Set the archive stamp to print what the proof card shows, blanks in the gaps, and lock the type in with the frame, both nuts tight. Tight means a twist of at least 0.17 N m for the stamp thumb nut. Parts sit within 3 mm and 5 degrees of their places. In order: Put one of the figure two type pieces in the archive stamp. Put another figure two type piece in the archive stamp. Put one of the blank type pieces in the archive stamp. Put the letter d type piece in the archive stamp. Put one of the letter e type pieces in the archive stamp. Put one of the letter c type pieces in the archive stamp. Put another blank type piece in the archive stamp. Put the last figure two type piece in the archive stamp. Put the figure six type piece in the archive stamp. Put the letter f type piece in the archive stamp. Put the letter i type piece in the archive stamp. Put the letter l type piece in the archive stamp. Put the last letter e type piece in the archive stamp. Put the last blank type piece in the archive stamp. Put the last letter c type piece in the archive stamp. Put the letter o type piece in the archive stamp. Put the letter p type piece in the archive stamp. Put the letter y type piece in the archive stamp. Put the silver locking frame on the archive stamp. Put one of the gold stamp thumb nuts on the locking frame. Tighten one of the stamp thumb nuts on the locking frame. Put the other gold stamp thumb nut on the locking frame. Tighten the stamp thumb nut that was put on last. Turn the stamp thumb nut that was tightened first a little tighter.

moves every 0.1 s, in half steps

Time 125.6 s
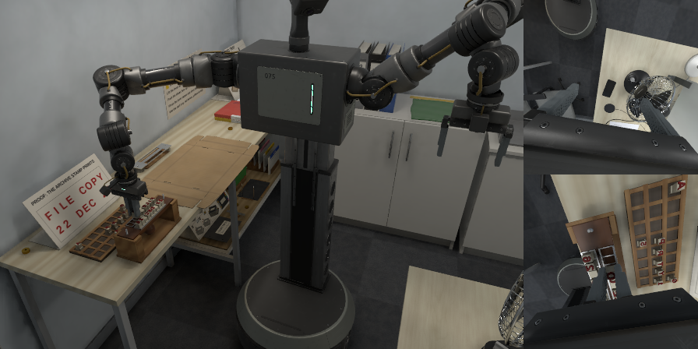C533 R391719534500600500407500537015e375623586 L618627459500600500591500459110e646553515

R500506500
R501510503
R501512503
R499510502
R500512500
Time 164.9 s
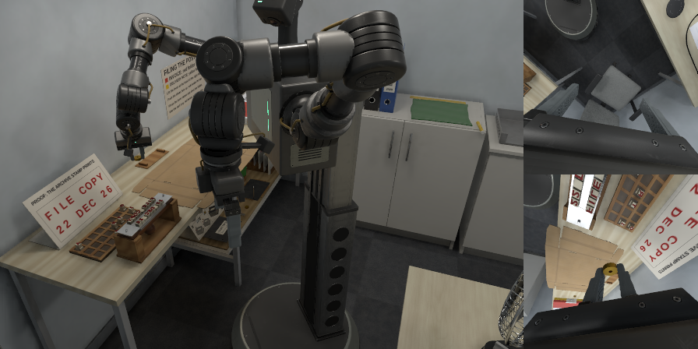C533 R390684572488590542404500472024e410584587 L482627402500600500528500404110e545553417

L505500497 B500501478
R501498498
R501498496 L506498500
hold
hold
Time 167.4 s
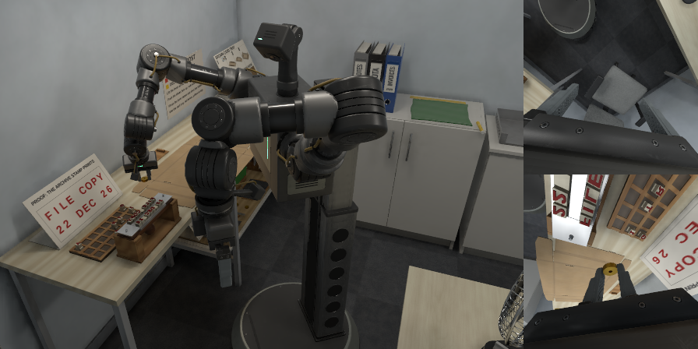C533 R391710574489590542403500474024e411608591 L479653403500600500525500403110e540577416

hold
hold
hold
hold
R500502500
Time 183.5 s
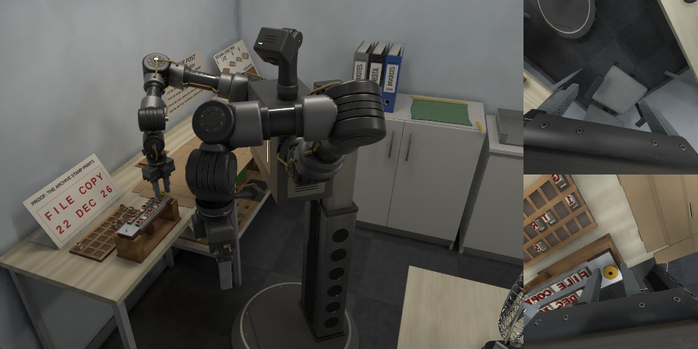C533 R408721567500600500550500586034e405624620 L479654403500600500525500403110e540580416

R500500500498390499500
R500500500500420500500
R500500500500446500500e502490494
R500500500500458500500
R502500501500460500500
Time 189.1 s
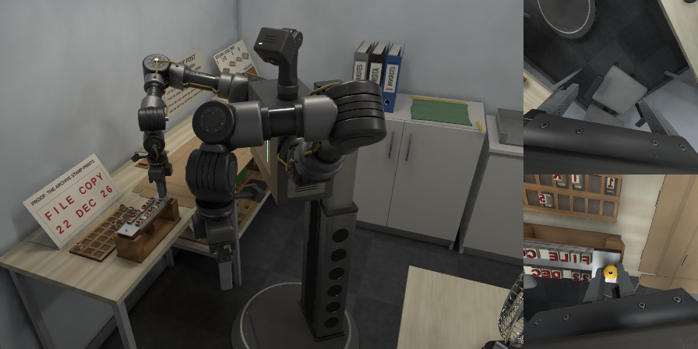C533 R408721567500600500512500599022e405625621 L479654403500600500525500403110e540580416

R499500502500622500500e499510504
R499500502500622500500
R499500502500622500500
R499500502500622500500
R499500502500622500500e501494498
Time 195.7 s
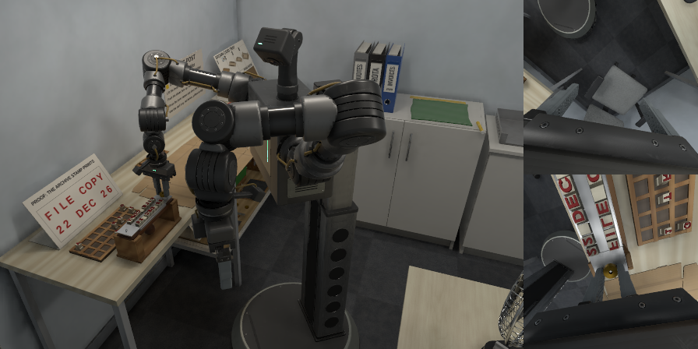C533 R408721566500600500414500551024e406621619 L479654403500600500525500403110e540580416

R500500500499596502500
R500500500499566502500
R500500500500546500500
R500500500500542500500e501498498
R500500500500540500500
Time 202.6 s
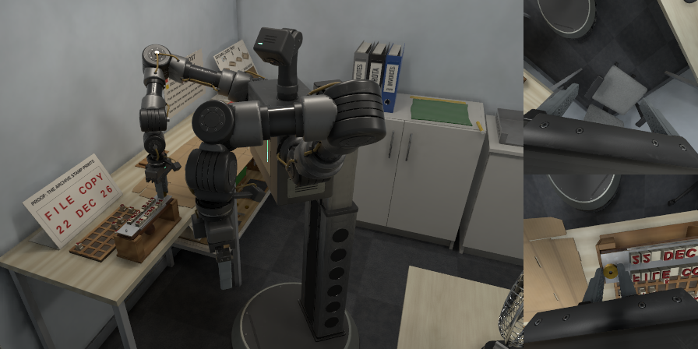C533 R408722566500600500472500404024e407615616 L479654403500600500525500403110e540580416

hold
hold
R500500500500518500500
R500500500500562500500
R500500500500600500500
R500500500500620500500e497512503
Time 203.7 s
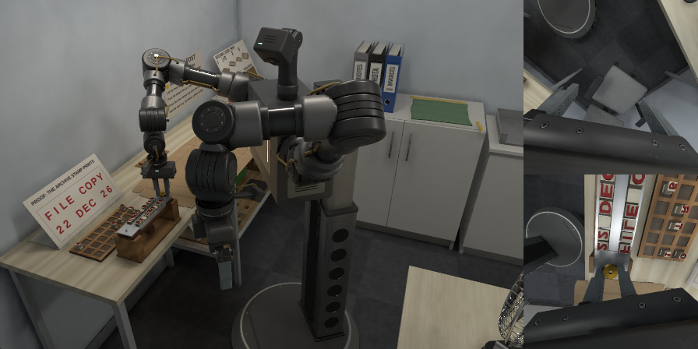C533 R408722566500600500401500514024e406619618 L479654403500600500525500403110e540580416

R500500500500624500500
R500500500500614500500e497508508
R500500500500582500500
R500500500500558500500
R500500500500544500500
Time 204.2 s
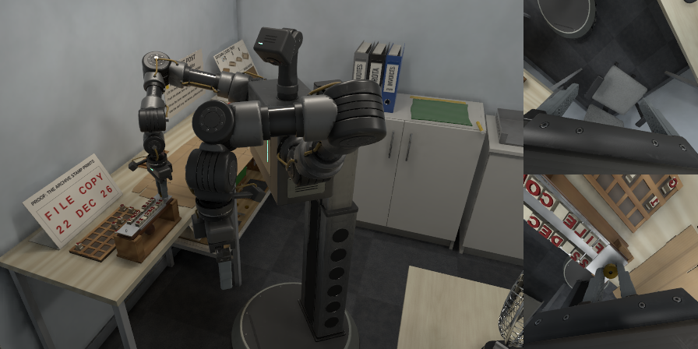C533 R408722566500600500444500583024e406622619 L479654403500600500525500403110e540580416

R500500500500540500500
R500500500500540500500
R500500500500540500500
R500500500500540500500
R500500500500540500500
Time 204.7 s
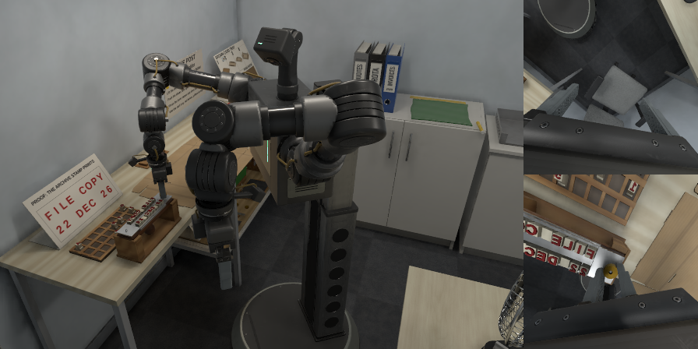C533 R408722566500600500476500597024e405624620 L479654403500600500525500403110e540580416

R500500500500542500500e500498500
R500500500500542500500
R500500500500540500500
R500500500500552500500
R500500500500582500500
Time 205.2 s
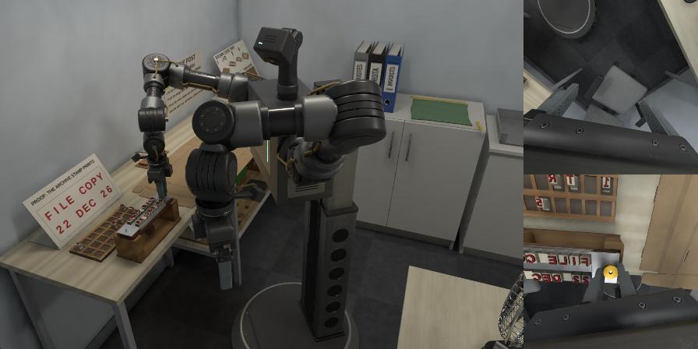C533 R408722566500600500514500599024e405624620 L479654403500600500525500403110e540580416

R500500500500610500500
R500500500500620500500e499508502
R500500500500622500500
R500500500500622500500
R500500500500624500500
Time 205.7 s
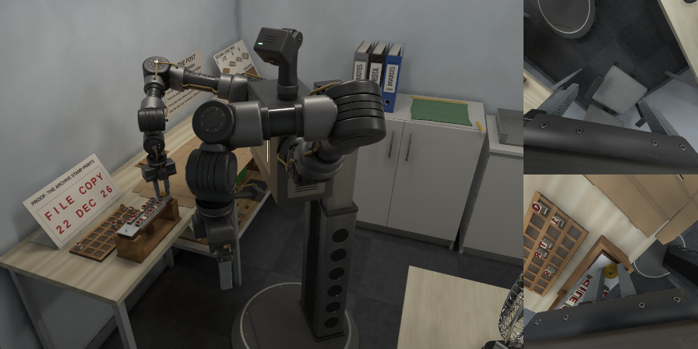C533 R408722566500600500591500543024e405627622 L479654403500600500525500403110e540580416

R502500501500626500500e499512497
R502500501500624500500e502488494
R502500501500624500500
R502500501500624500500e501496496
R500500500500624500500
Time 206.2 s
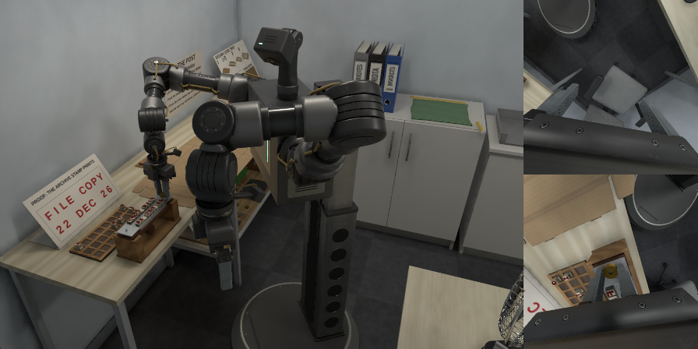C533 R408722566500600500580500441024e405627622 L479654403500600500525500403110e540580416

R500500500500606500500
R500500500500564500500
hold
hold
hold
R500500500500500500514
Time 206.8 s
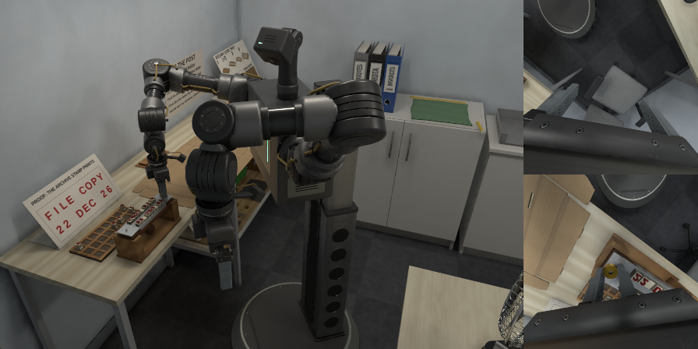C533 R408722566500600500543500410024e404629622 L479654403500600500525500403110e540579416

R500500500500500500512
hold
hold
R499492502
R499474502
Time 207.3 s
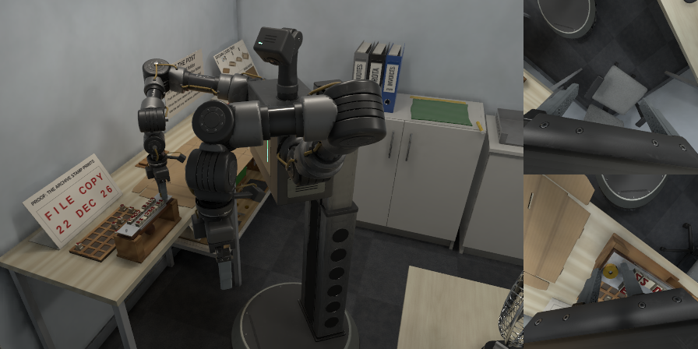C533 R408721566500600500543500410036e405629622 L479654403500600500525500403110e540580416

R502458513
R508456545e517454544
R512468578e525448570
R517482602e531466590
R518492611e534490606
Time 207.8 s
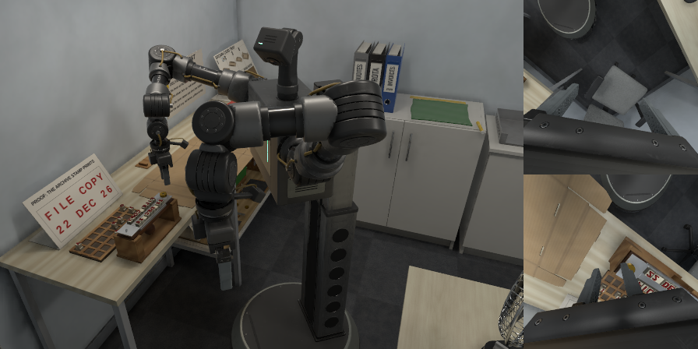C533 R410713579499600500543500410036e409619635 L479654403500600500525500403110e540579416

R517496613e540504614
R518498611e546510608
R517498607e552512604
R516498598e555510596
R512496578
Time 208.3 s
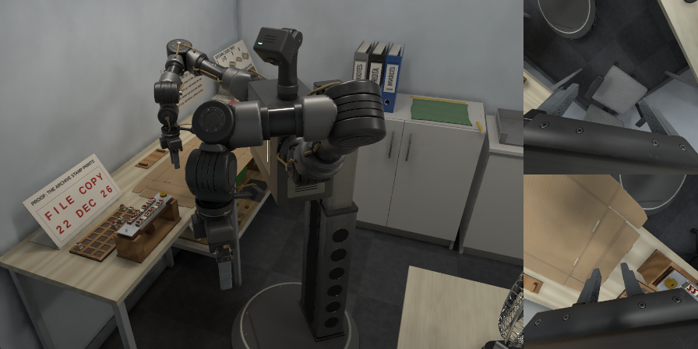C533 R414712606500600499543500410036e421621663 L479654403500600500525500403110e540580416

R510498554
R504498527
hold
hold
R501500498
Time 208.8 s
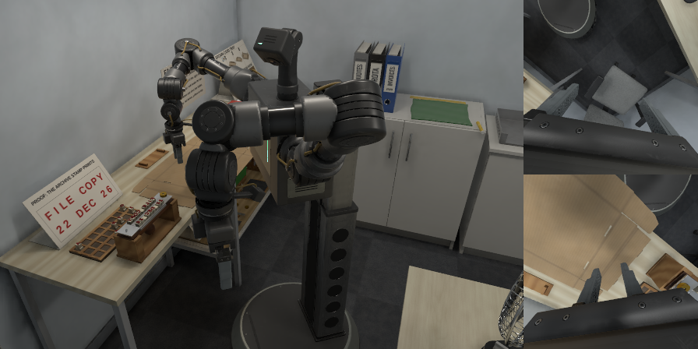C533 R415712613500600500543500410036e426622669 L479654403500600500525500403110e540580416

hold
R500494500e499492497 L499492502e500492500
R500480500e499478497 L500478500e500478500
R500466500e499466497 L500468500e500466500
R500466500e498468499 L502468501e501468498
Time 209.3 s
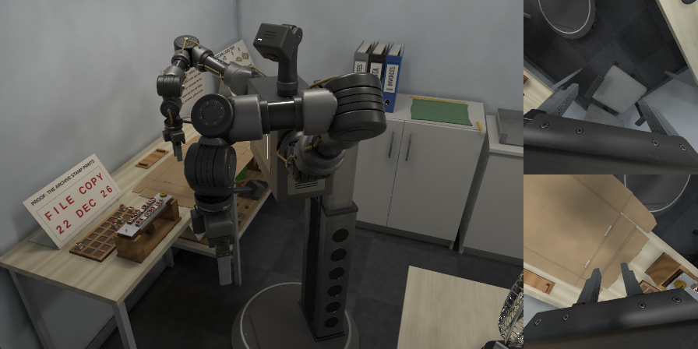C533 R415709613500600500543500410036e426618669 L479650403500600500525500403110e540576417

R500478500e498480499 L502480501e501480498
hold
R500500500
hold
hold
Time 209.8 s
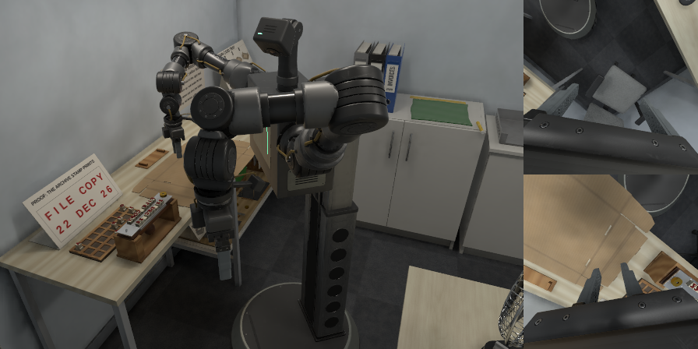C533 R415706613500600500543500410036e426616669 L479648403500600500525500403110e540573416

hold
B502500498
B510500486
B522499469
R495504503 L489502501 B530499457
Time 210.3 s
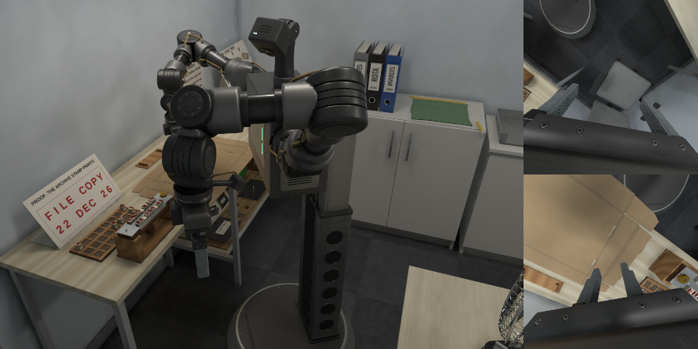C533 R415705619499600500537500407036e427616673 L465647405499600500519500402110e530573415

L482502503 B531499458
B523499469
L508496501 B510500485
R511492497
hold
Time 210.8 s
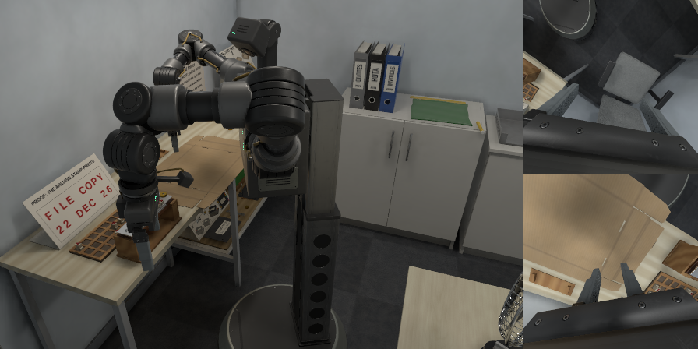C533 R411706626500600500530500405036e429616680 L445647409500600500512500401110e507573414

hold
hold
hold
R499502502
hold
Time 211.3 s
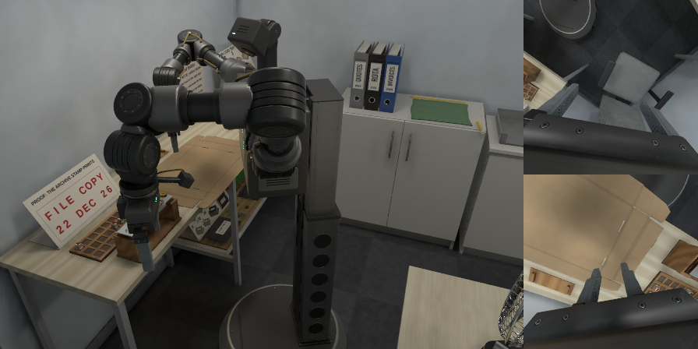C533 R411706626500600500530500405036e429616680 L445647409500600500512500401110e508573414

hold
hold
hold
R498496518
R503488541
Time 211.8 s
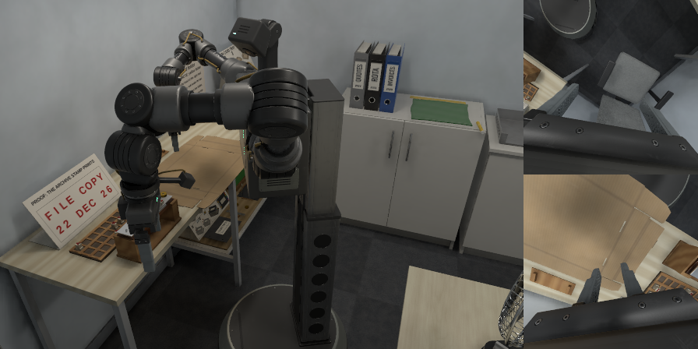C533 R411705628500600500530500405036e430616681 L445648409500600500512500401110e508573414

R505478567
R505474588
R504472596e582504557
R502474595e577502547
R501478578e562504535
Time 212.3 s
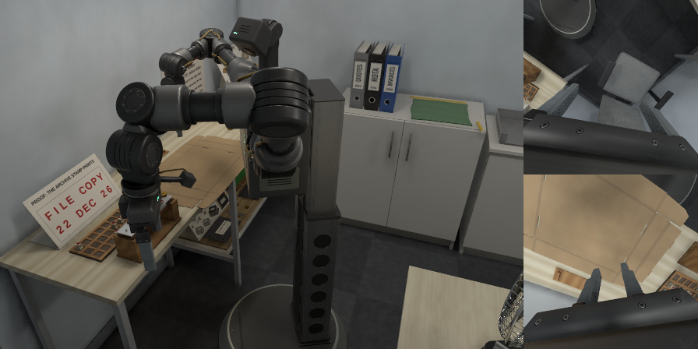C533 R412699649500600499530499405036e448618694 L445647409500600500512500401110e508573414

R502484558e543504523
R503490530
R501496511
hold
hold
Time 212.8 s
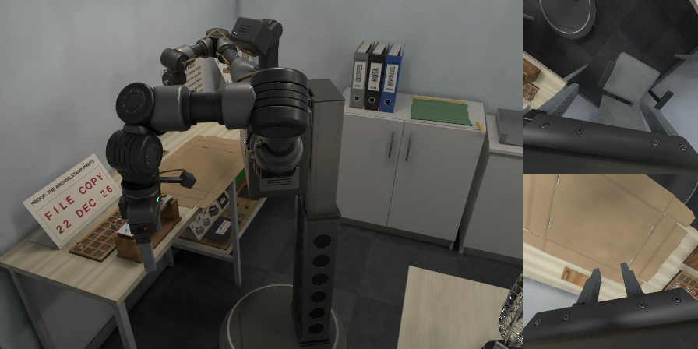C533 R412698655500600500530500405036e454619697 L445647409500600500512500401110e508573414

R500496500 L500494500
R500482500e498480499 L500482500e500482500
R500466500e498464499 L500466500e500466500
R500460500e498456499 L500460500e501458498
R500466500e500464500 L502468501e501466498
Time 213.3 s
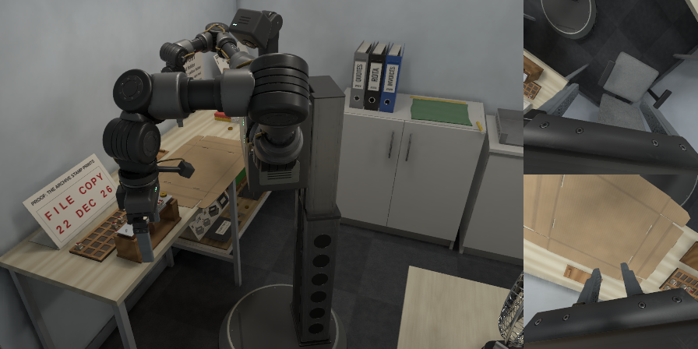C533 R412691655500600500530500405036e453613697 L445641409500600500512500401110e508568414

R500480500 L502482501e501482498
L500492500
hold
hold
hold
hold
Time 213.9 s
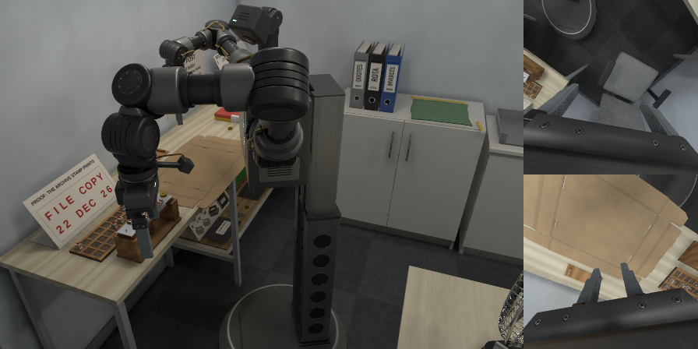C533 R412690655500600500530500405036e453610697 L445639409500600500512500401110e508565414

B501500497
B505500485
B512500467
R499502504 L493500502 B518499450
B521499441
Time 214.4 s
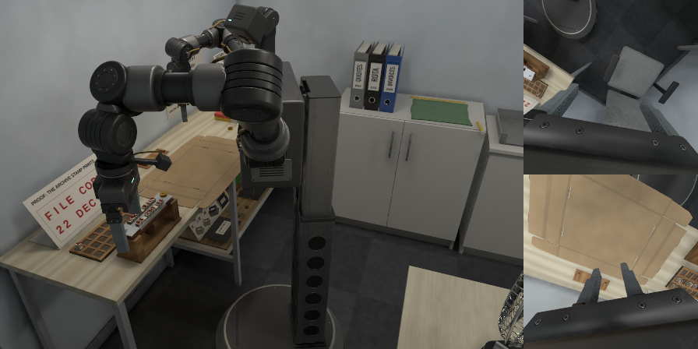C533 R418689663500600500522500402036e462610702 L429639415500600500503500400110e491565415

L492500506 B521499441
B519499448
B514499461
L508500496 B507500480
hold
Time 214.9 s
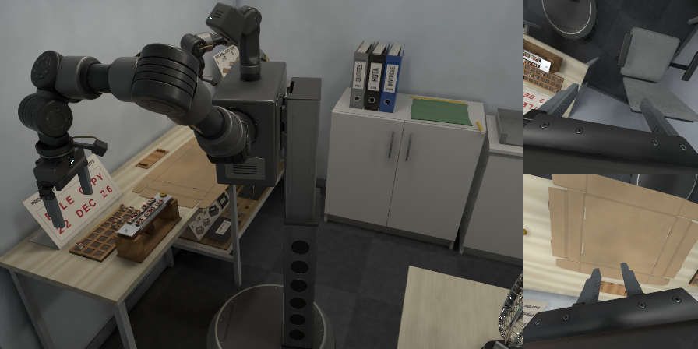C533 R429690678500600500505500400036e480611708 L398639433500600500487500401110e460565421

R501496496 L506500494
R499498496
hold
hold
hold
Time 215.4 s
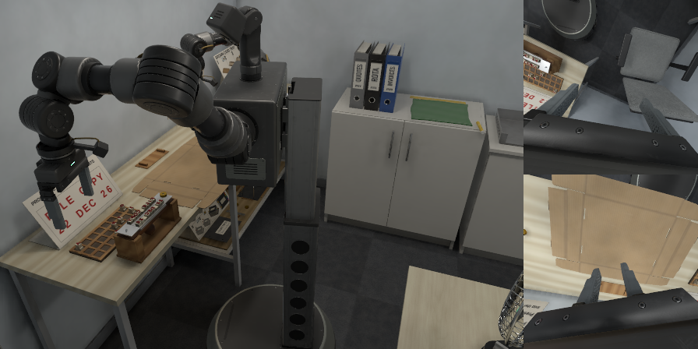C533 R428690677500600500506500400036e479610708 L399639432500600500487500401110e461565420

hold
L503500499
hold
hold
R504510518500500500504
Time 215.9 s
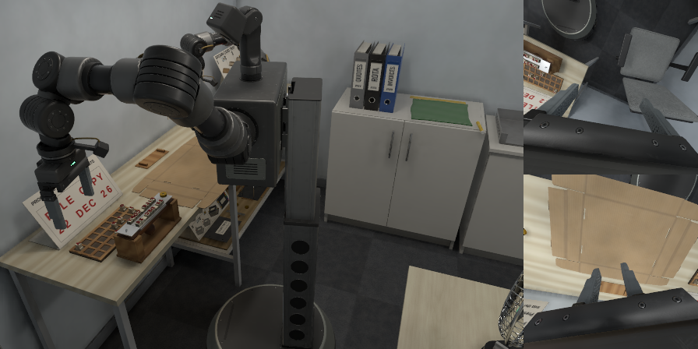C533 R428689677500600500506500400036e479610708 L399639431500600500487500401110e461565420

R512522540
R522538566e546534513
R527548583e553536511
R529554596e556544510
R531558599e556554510
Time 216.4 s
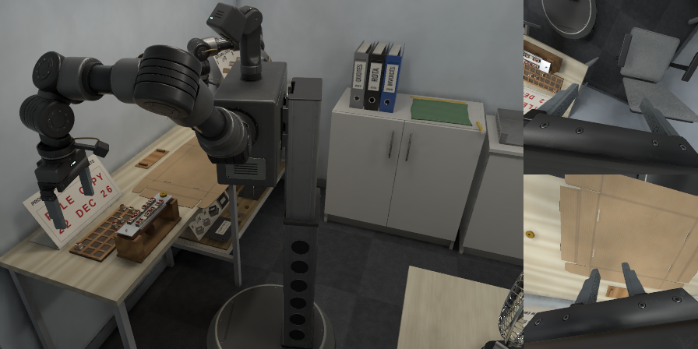C533 R433699694500600499506499400040e490619711 L400639432500600500487500401110e461565420

R532558601
R534558602
R532558601
R532558601
R531556603
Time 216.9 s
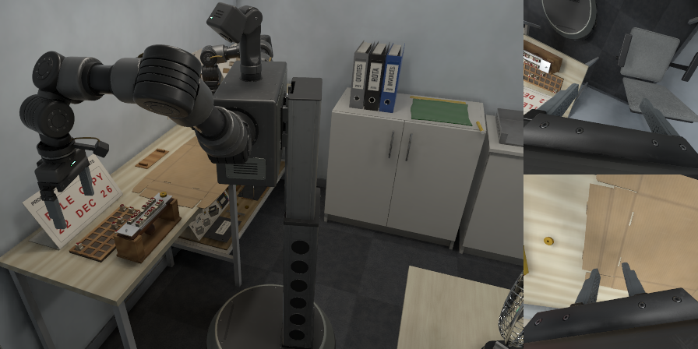C533 R441713718500600499506499400040e499629712 L400639432500600500487500401110e461565420

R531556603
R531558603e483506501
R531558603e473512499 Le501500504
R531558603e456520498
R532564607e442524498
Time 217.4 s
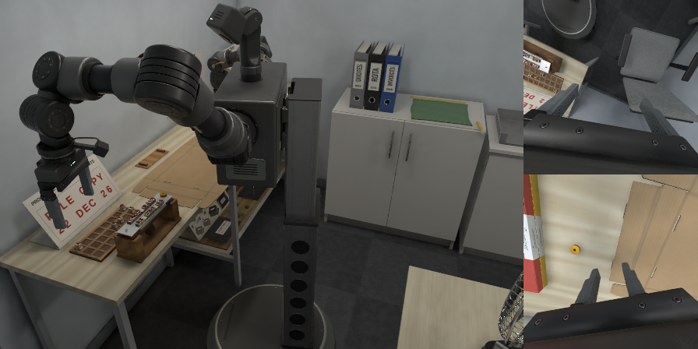C533 R449726742500600499505499400040e495631712 L399639432500600500487500401110e461565421

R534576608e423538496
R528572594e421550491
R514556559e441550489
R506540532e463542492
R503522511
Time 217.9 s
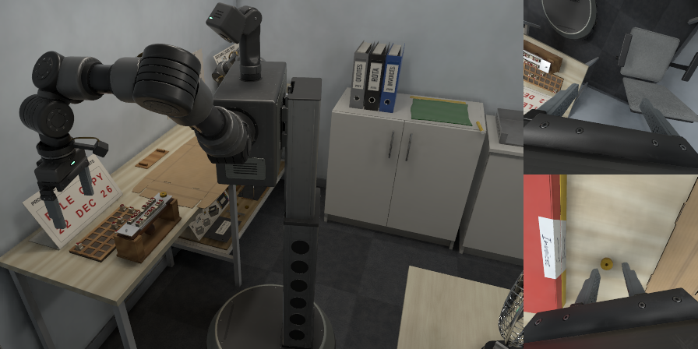C533 R455741761500600499506499400040e479642709 L399639432500600500487500401110e461565420

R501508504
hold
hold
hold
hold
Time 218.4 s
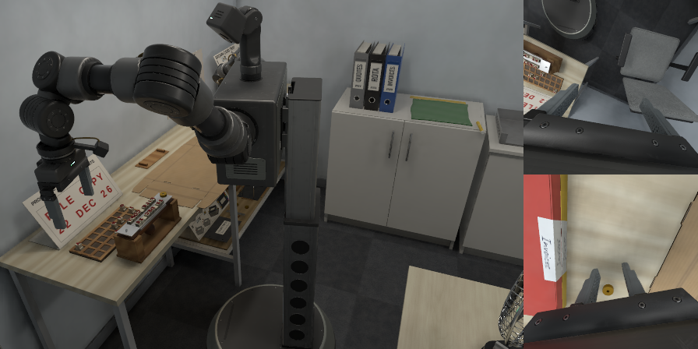C533 R455742761500600500506500400040e478643709 L399639432500600500487500401110e461565420

R496484501
R489468503500498500500
R468466508500482500500
R446478516500468500500
R432502520500462500500
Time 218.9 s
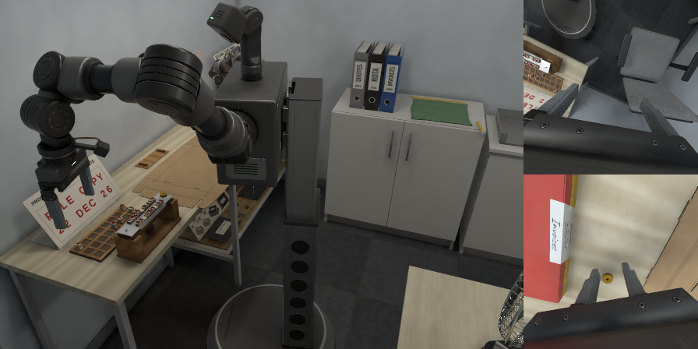C533 R449737763499600500516500401040e471642708 L400639431500600500487500401110e461565420

R435520518501468498500
R454530512501480498500
R477526505
R497518501
R502508501
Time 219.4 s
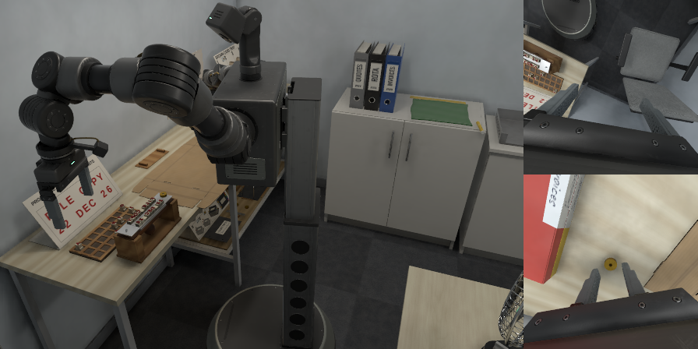C533 R439742765500600500531499405040e459656700 L399639432500600500487500401110e461565421

hold
hold
R501516503
R503530503
R503536503
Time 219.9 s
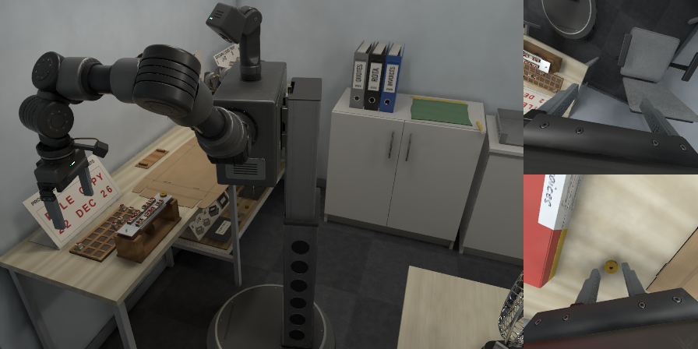C533 R440745766500600500531500405040e459660699 L399639431500600500487500401110e461565420

R502530501
R500520500
R500508500
hold
hold
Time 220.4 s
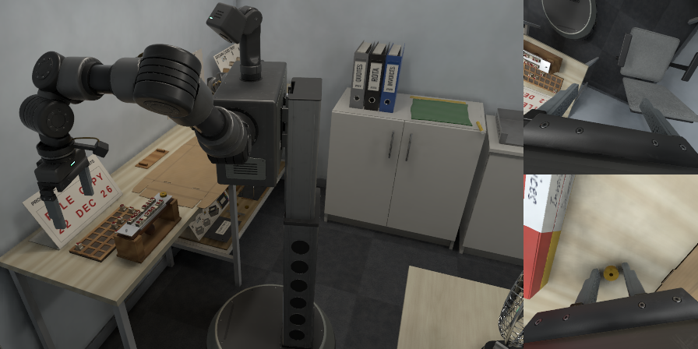C533 R440749766500600500531500405040e461664698 L399639432500600500487500401110e461565420

hold
R500500500500498500472
hold
hold
hold
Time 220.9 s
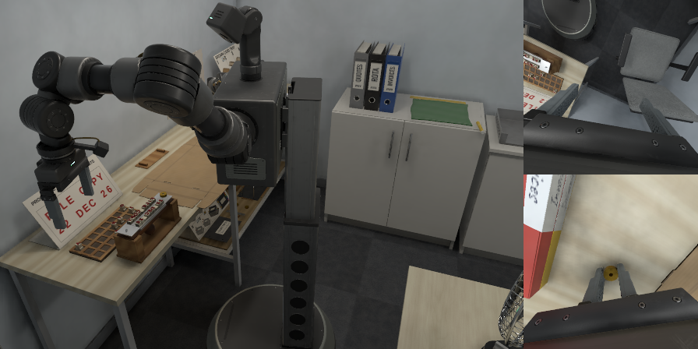C533 R440749766500600500532500405024e461664698 L399639432500600500487500401110e461565420

hold
hold
R500496500502502501500
R496480494
R491464482
R485456455e503408530
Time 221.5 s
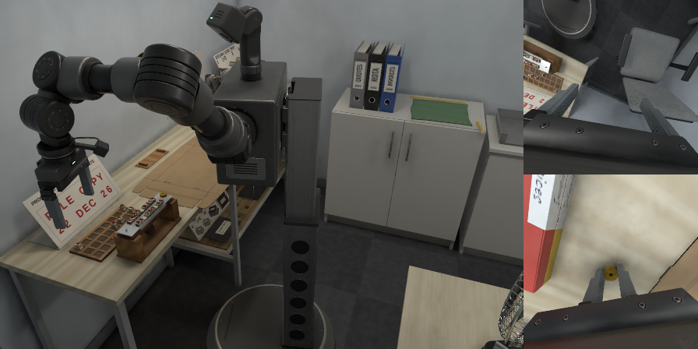C533 R439746765499600501531501405024e459659699 L399639432500600500487500401110e461565420

R478452427
R470448408497498497500
R462448399
R457456393498498499500
R456462391
